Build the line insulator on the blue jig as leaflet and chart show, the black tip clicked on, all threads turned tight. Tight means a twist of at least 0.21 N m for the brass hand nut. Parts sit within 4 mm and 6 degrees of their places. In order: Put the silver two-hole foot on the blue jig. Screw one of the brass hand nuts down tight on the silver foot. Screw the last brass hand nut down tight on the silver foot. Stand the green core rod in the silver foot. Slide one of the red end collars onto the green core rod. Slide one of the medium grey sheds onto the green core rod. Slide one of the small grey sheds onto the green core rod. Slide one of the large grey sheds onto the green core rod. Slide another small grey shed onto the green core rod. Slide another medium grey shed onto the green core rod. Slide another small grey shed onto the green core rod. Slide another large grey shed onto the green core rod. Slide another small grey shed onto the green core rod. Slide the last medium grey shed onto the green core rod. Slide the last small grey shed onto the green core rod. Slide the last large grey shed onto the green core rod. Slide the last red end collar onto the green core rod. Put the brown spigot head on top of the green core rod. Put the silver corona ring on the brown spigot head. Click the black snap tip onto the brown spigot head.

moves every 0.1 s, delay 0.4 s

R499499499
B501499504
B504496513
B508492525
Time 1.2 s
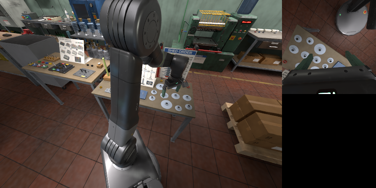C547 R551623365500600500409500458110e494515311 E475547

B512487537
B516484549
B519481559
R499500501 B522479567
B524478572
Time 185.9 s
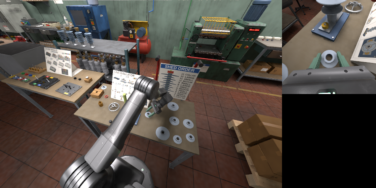C545 R514689372432570481474500597052e506580339 E438545

hold
hold
hold
hold
hold
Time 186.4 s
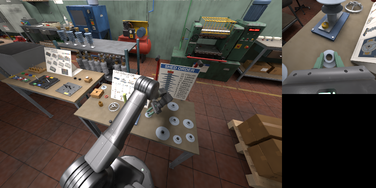C545 R514689372431571482474499597030e506580339 E438545

R498493500
R498485500
R498471499
R496459499
R490448499
R484441498
R481438497499502500500
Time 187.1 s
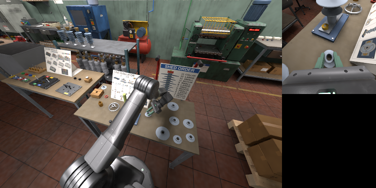C545 R514687372431571482474499597028e505577338 E438545

R480438498499503500500
R479439498500504500500
R477439498500504500500
R476439497500504500500
R475440497500503501500
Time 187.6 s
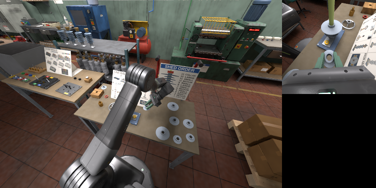C545 R508659371432571483475500597028e497557331 E438545

R471442496500502501500
R466446495
R459455493500499500500
R454467493500496500500
R455486493500494500500
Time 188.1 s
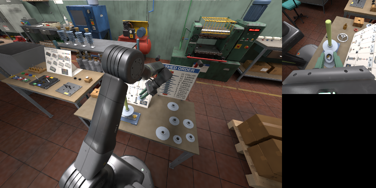C545 R496626370431571488482500598028e484536317 E438545

R462503494500494501500
R476512496500495501500
R488513498
R495510499
R498505499
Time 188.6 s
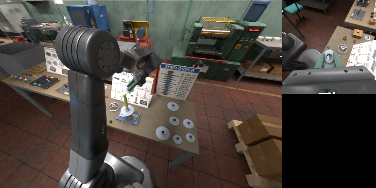C545 R477606368431571486479499598028e469523305 E438545

hold
hold
hold
hold
hold
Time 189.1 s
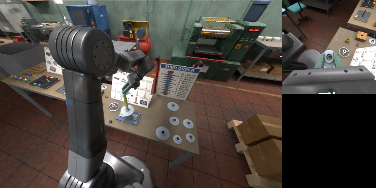C545 R468611366432571482474500597028e467524306 E438545

hold
R498503499
R497507500499500500500
R498508500
R499507499
R499505498
R499503499
R499503500
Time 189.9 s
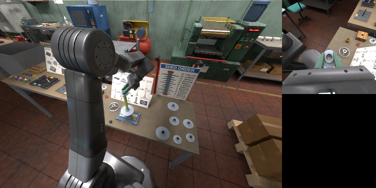C545 R468614367432571481474500597028e467524307 E438545

R499504500
R499505499500500500496
R499506499
R499507499
R499506499
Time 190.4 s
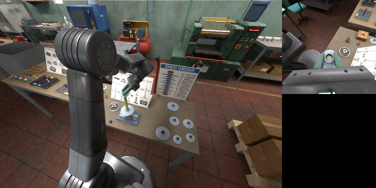C545 R468615367431570481474500597030e467525309 E438545

R499505499
R499503499
hold
hold
hold
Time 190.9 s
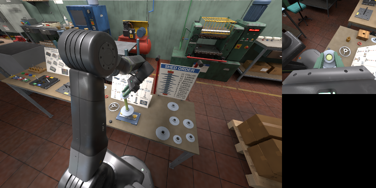C545 R468619367431570481474500597032e468526310 E438545

R499506500
R499515499
R500529499
R500540499
R500549499
R500553499
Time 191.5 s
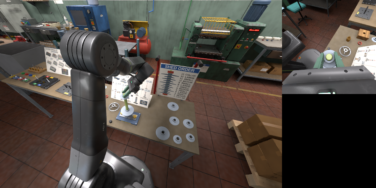C545 R468621367431570481474500597033e468526311 E438545

R500550499
R500543499
R500531499
R500520499
R500511499
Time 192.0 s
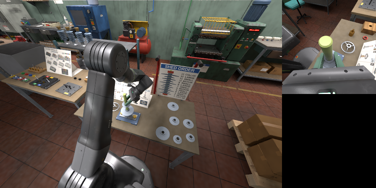C545 R468646366431570481474500597033e473535321 E438545

R500506499500500499519
hold
hold
hold
hold
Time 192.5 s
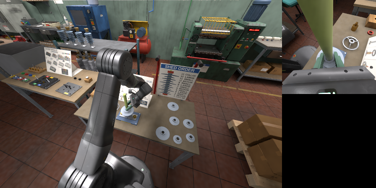C545 R468659366431570481474500597033e476543329 E438545

hold
R504497501
R511495503500499500500
R523492504500495500500
R534490505500490500500
R546492500500480500500
R554497494500471500500
